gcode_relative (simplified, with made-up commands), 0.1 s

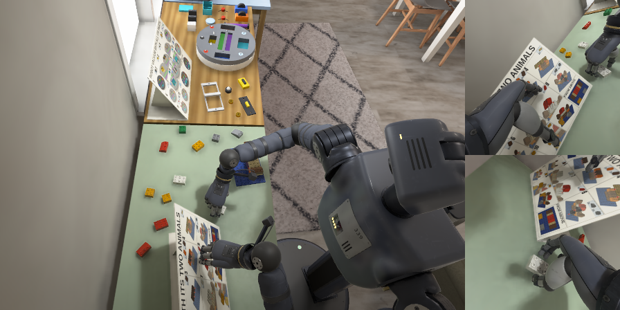R 371 -295 27, 0 0 -100, 59 81 0, 43, tips 15 18 125, 24 76 126, 6 76 125, -10 40 66, -22 39 60. L 421 -60 202, 0 0 -100, -82 57 0, 96, tips 15 12 123, 21 -106 124, 4 -106 125, -13 -107 122, -28 -104 102. Base. Camera 533 179 1159, -20 -52 -83, -96 25 8

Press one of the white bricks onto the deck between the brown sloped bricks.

T1 G91 G1 X-0.1 Y-0.1 Z-1.2 A0.0 B0.0 C0.0 S31.1
